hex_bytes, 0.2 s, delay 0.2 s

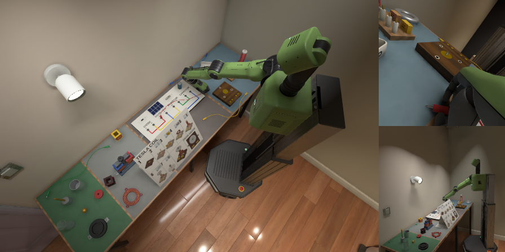R 115 1236 899, 9 99 7, 93 -7 -35, 13, tips 17 27 106, 17 67 107, 7 44 74, -10 40 66. Base. Camera 1238, 1 90 44, 100 -1 0

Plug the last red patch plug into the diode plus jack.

7FF7FB805800800800DAF800800800800800800800800800800800800800800800
